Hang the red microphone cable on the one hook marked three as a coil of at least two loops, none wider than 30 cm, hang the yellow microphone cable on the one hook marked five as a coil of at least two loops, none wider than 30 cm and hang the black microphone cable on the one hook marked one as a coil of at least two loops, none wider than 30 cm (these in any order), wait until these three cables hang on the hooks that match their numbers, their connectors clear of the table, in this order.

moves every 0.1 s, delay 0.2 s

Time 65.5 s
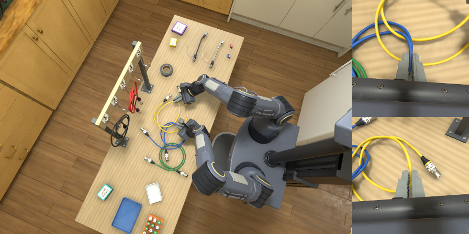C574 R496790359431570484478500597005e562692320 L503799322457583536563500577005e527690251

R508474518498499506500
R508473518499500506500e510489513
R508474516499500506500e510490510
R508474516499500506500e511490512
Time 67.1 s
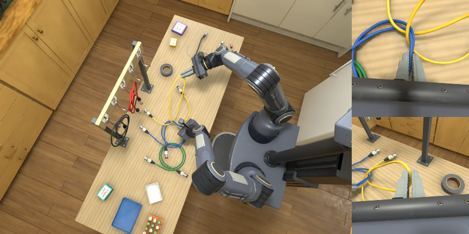C574 R505757381416550480477500597005e578678336 L503799322457583536563500577005e527690251

hold
hold
hold
R503490505500500501500
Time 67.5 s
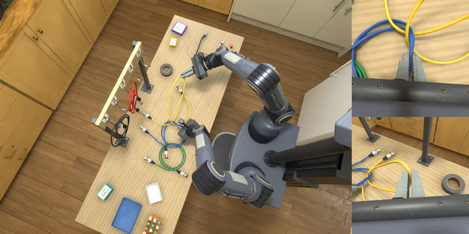C574 R505757381416550480477500597005e578678336 L503799322457583536563500577005e527690251

R506481511499500503500
R508477514499500503500
R508477514499500503500
R506477512499500504500e509496505
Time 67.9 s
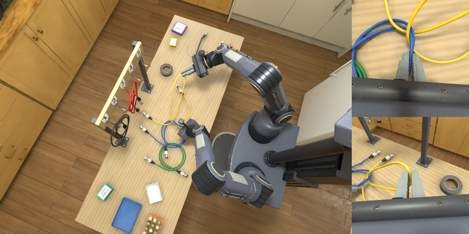C574 R507752384415548480477500597005e581676339 L503799323457582536563499577005e527690251

R507477513e508497504
R507476513500500503500e509496505
R507476512500500504500e510495506
R506477511499501504500e509496506
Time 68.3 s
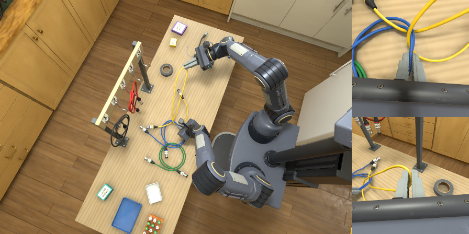C574 R509744389413545479477500597005e584675340 L503799322457582536563500577005e527690251

R506476511499501503500e509497505
R506475511499500503500
R505475510500500503500
R505475510500500503500
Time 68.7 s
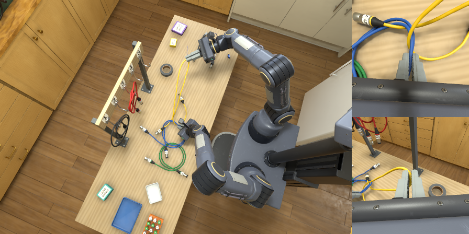C574 R511735394411540480478500598005e589673342 L503799323457582536563500577005e527690251

R505475509499500503500
R505474509499500503500
R504475507500500503500e506498501
R504474507500500503500e505498501
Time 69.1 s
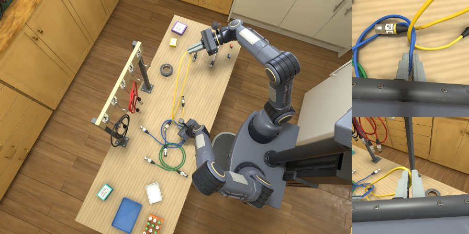C574 R514723399409536479477500597005e594671345 L503799323457582536563500577005e527690251

R504474507499500503500e506498502
R504474507499501503500e506498503
R504474507499501503500e506499502
R504474506500500503500e505499503
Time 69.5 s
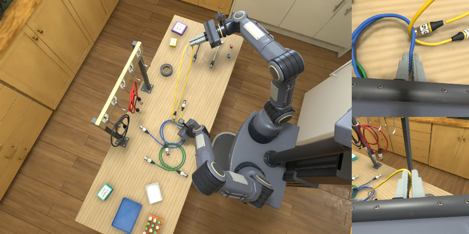C574 R515714402408533479477500597005e596670345 L503799322457583536563500577005e527690251

R504477506500500503500
R503486503
hold
hold
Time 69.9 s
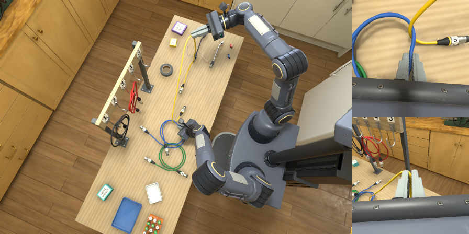C574 R516704405407530479478500597005e599669346 L503799323457582536563500577005e527690251

hold
hold
hold
R498488490500499501500
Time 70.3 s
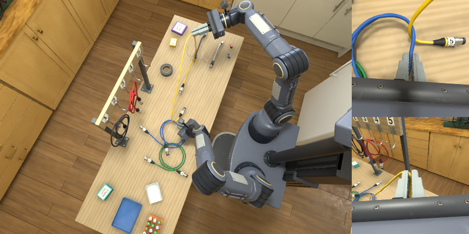C574 R516703405407529479478500598005e600669346 L503799323457583536563500577005e527690251

R495477481499498502500
R493472475499497503500
R493472475499497503500e507497489
R493472475499497503500
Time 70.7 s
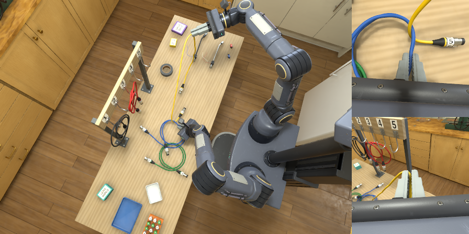C574 R515698402407528477476500597005e602668345 L503799323457583536563500577005e527690251

R494472475499497503500
R495472476499497503500
R494473476500496503500
R494474477500497503500e501499492
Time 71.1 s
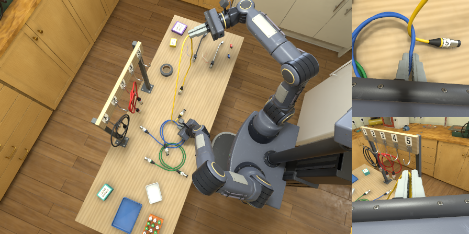C574 R512687392407524473472501596005e606667340 L503799322457583536563500577005e527690251

R495475477499497503500e501499491
R495474476499497503500
R496475478499497503500
R496476479499497503500
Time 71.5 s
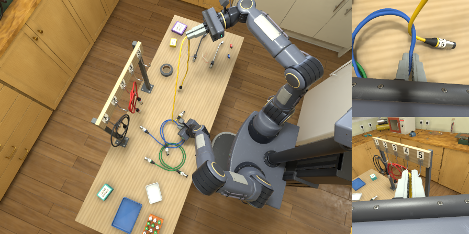C574 R509676382408520468467500595005e608666336 L503799323456582536563500577005e527690251

R497478479499497503500
R497479479499497503500
R497479480499497503500
R498479481499497503500e498500495
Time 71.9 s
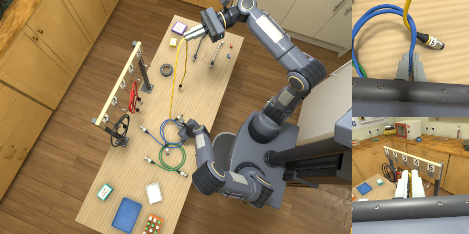C574 R506667373408517464463500593005e609666334 L503799322456582536563500577005e527690251

R499480481499497503500
R499479482499497502500
R499480484499498502500
R499480485499498502500
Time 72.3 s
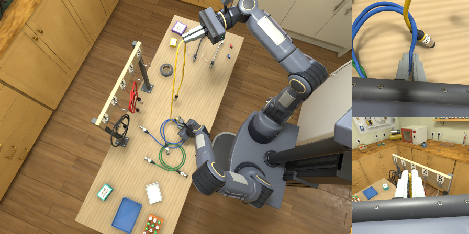C574 R505657364410513459458500591005e610665331 L503799322456582536563500577005e527690251

R499480485499497503500
R500480487499497502500
R501480488499498502500
R501481489499498502500
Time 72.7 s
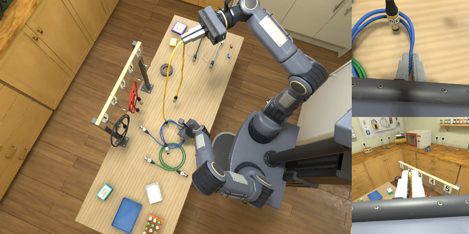C574 R504649358411510455455500589005e609666331 L503799322457583536563500577005e527690251

R501480490499498502500e493501499
R501481492499498502500
R501480491499498502500
R502481491499498502500
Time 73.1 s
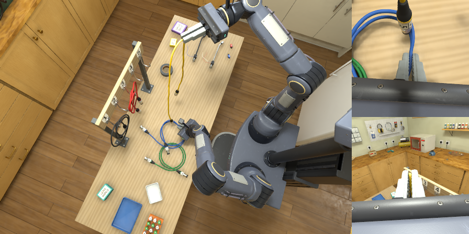C574 R504641354412507453453500588005e607666331 L503799322457583536563500577005e527690251

R502482492
R501489495499499501500
R501496497
hold
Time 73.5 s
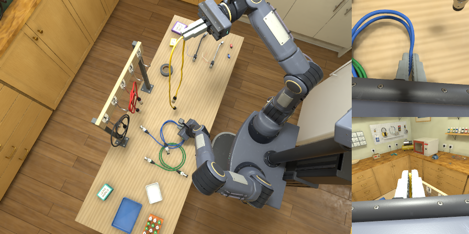C574 R504634351413506451451500587005e606666332 L503799322457583536563500577005e527690251

hold
hold
hold
hold
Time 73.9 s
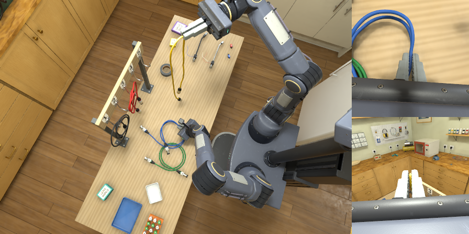C574 R504634351414505450450501587005e606666332 L503799322457583536563500577005e527690251

hold
hold
hold
hold
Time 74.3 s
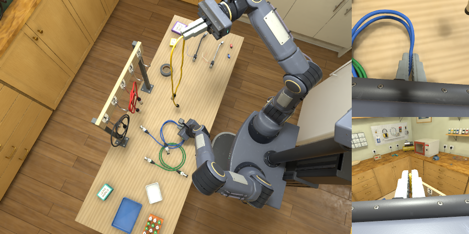C574 R504634351414505450450500587005e606666332 L503799322457583536563500577005e527690251

hold
hold
hold
hold
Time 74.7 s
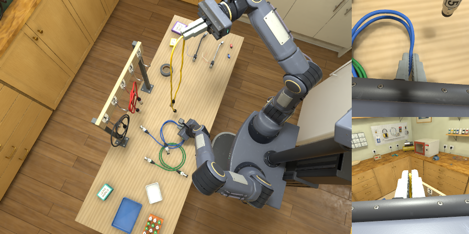C574 R504634351414505450450500587005e606666332 L503799322457583536563500577005e527690251

hold
hold
hold
hold
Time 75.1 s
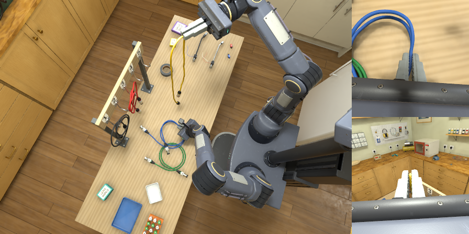C574 R504634351414505450450500587005e606666332 L503799322457583536563500577005e527690251

hold
hold
hold
hold
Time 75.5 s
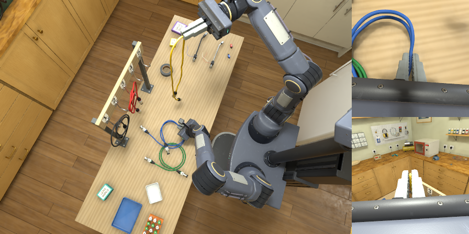C574 R504634351414505450450500587005e606666332 L503799322457583536563500577005e527690251

hold
hold
hold
hold
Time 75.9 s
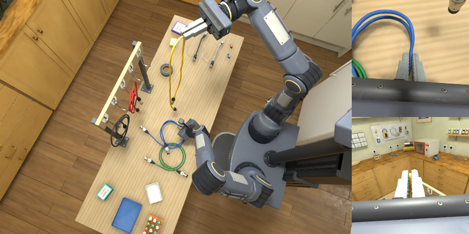C574 R504634351414505450450500587005e606666332 L503799322457583536563500577005e527690251

hold
hold
hold
hold
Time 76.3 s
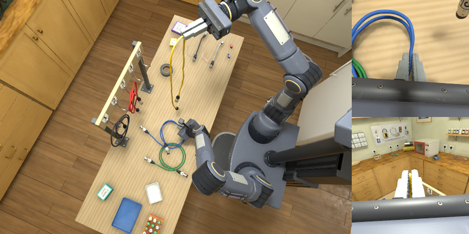C574 R504634351414505450450500587005e606666332 L503799322457583536563500577005e527690251

hold
hold
hold
hold
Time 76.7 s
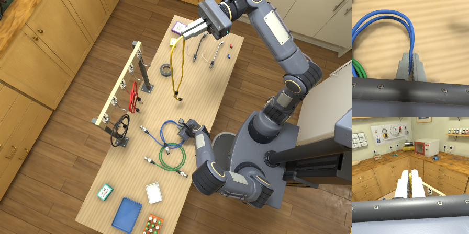C574 R504634351414505450450500587005e606666332 L503799322457583536563500577005e527690251

hold
hold
hold
hold
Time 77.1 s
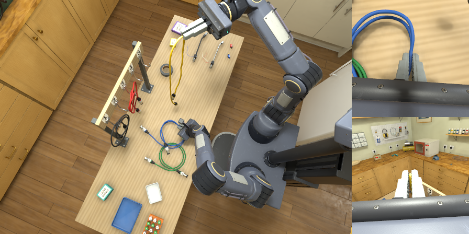C574 R504634351414505450450500587005e606666332 L503799322457583536563500577005e527690251

hold
hold
hold
hold
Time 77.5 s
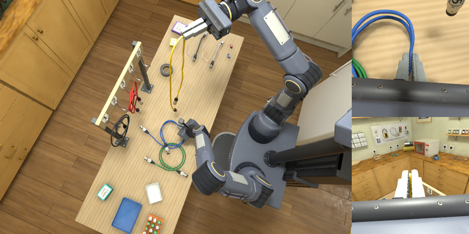C574 R504634351414505450450500587005e606666332 L503799322457583536563500577005e527690251

hold
hold
hold
hold
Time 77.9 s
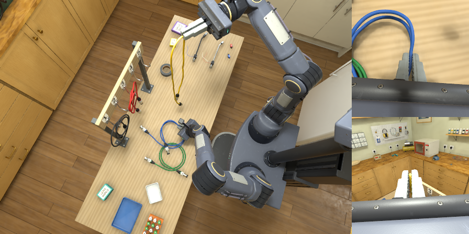C574 R504634351414505450450500587005e606666332 L503799322457583536563500577005e527690251

hold
hold
hold
hold
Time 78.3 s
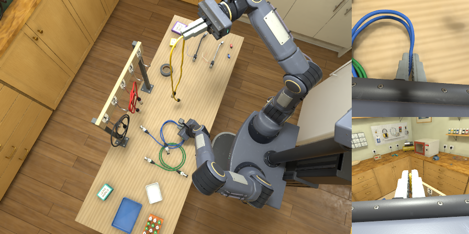C574 R504634351414505450450500587005e606666332 L503799322457583536563500577005e527690251

hold
hold
hold
hold
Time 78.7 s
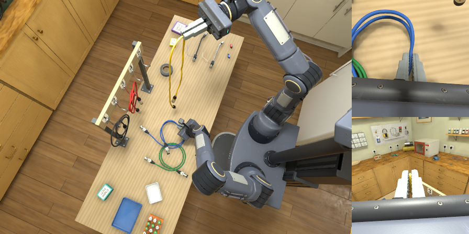C574 R504634351414505450450500587005e606666332 L503799322457583536563500577005e527690251

hold
hold
hold
hold
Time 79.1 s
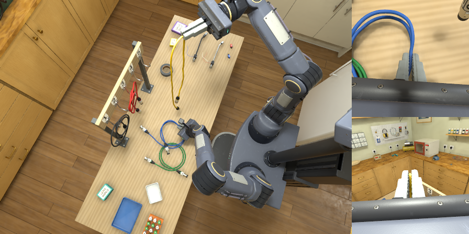C574 R504634351414505450450500587005e606666332 L503799322457583536563500577005e527690251

hold
hold
hold
hold
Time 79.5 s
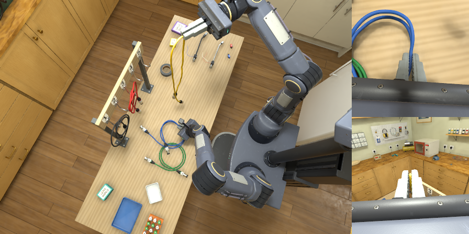C574 R504634351414505450450500587005e606666332 L503799322457583536563500577005e527690251

hold
hold
hold
hold
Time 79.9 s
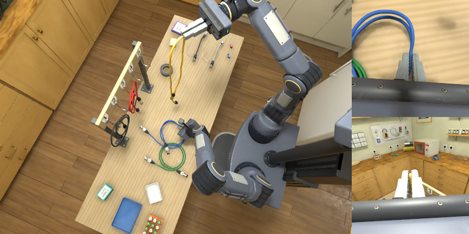C574 R504634351414505450450500587005e606666332 L503799322457583536563500577005e527690251

hold
hold
hold
hold
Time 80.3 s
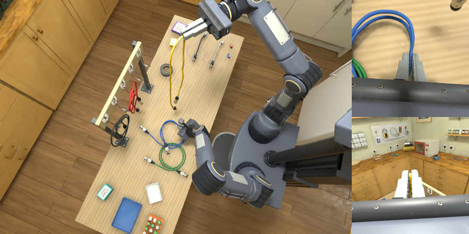C574 R504634351414505450450500587005e606666332 L503799322457583536563500577005e527690251

hold
hold
hold
hold
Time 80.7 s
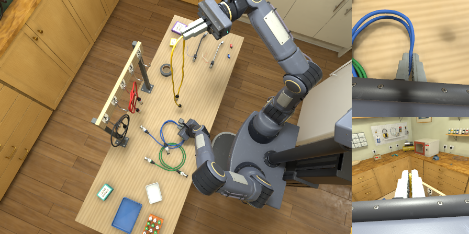C574 R504634351414505450450500587005e606666332 L503799322457583536563500577005e527690251

hold
hold
hold
hold
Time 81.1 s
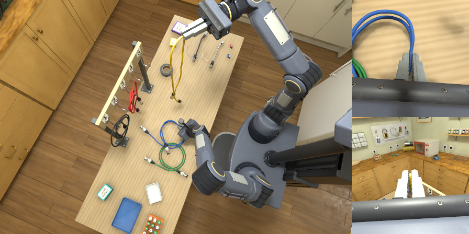C574 R504634351414505450450500587005e606666332 L503799322457583536563500577005e527690251

hold
hold
hold
hold
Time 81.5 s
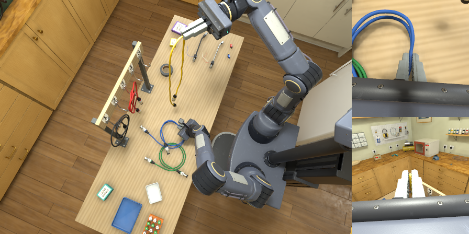C574 R504634351414505450450500587005e606666332 L503799322457583536563500577005e527690251

hold
hold
hold
hold
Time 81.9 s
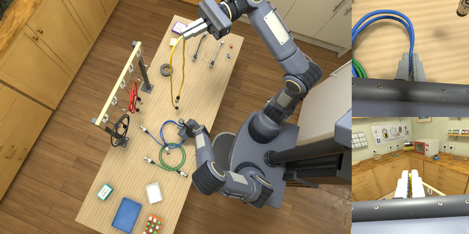C574 R504634351414505450450500587005e606666332 L503799322457583536563500577005e527690251

hold
hold
hold
hold
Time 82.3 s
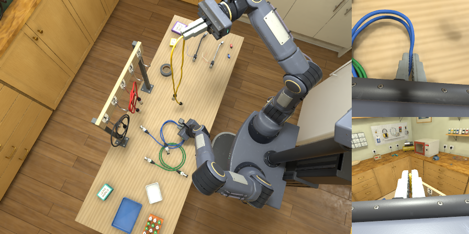C574 R504634351414505450450500587005e606666332 L503799322457583536563500577005e527690251

hold
hold
hold
hold
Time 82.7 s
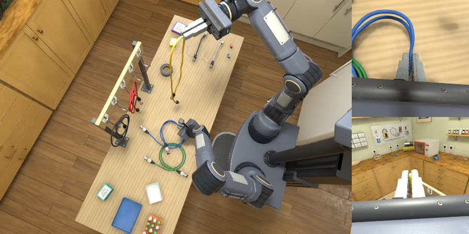C574 R504634351414505450450500587005e606666332 L503799322457583536563500577005e527690251

hold
hold
hold
hold
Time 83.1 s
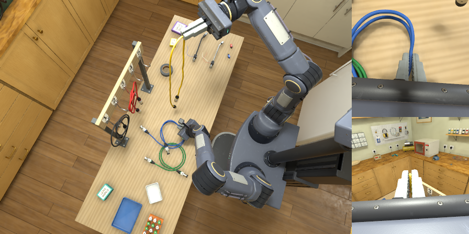C574 R504634351414505450450500587005e606666332 L503799322457583536563500577005e527690251

hold
hold
hold
hold
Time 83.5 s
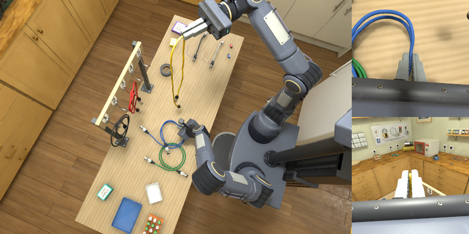C574 R504634351414505450450500587005e606666332 L503799322457583536563500577005e527690251

hold
hold
hold
hold
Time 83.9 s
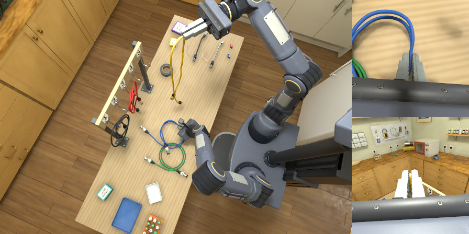C574 R504634351414505450450500587005e606666332 L503799322457583536563500577005e527690251

hold
hold
hold
hold
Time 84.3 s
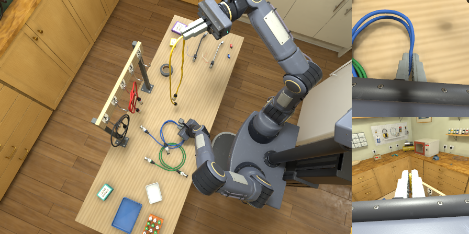C574 R504634351414505450450500587005e606666332 L503799322457583536563500577005e527690251

hold
hold
hold
hold
